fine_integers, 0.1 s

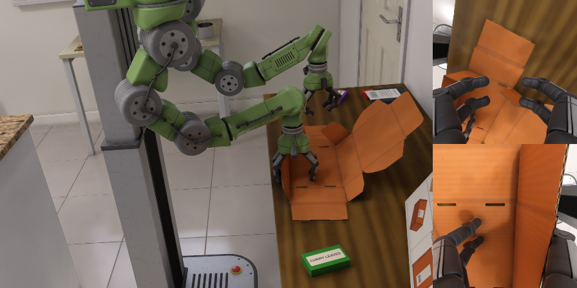R 380 -59 16, 2 1 -100, -100 3 -2, 79, tips 18 -48 146, 18 47 147, -18 48 147, -18 -48 146. L 478 175 112, 0 0 -100, 94 35 0, 48, tips 19 32 131, 18 -32 131, -18 -32 131, -18 32 130. Base. Camera 295 -1319 849, -10 87 -49, 99 6 -11
37984,-5911,1587,-21680,22402,-145,7895,1848,-4782,14615,1842,4713,14655,-1842,4796,14652,-1842,-4843,14644,47756,17489,11154,-17971,-25757,-32,4810,1881,3237,13095,1842,-3173,13058,-1842,-3218,13080,-1842,3217,13045,0,0,0

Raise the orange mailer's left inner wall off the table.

37380,-6201,-269,-22078,22744,314,7671,1848,-4785,14613,1842,4437,14742,-1842,4829,14652,-1842,-4674,14936,46922,19078,11151,-15866,-26984,-15,4770,1880,3243,13094,1842,-3183,13049,-1842,-3228,13071,-1842,3192,13071,9,9,5
